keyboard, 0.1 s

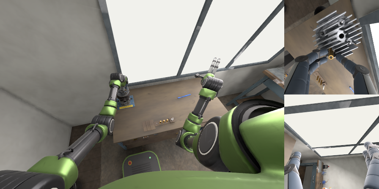R 487 494 561, 46 0 89, 0 -100 0, 126, tips 0 -87 139, 12 86 140, -12 85 140. L -160 754 582, 0 100 0, 33 0 94, 20, tips 0 19 146, 12 -18 146, -12 -18 146. Base. Camera 1029, 0 82 57, 100 0 0

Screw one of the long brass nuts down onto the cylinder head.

R> x1 L> w1 e2 x9
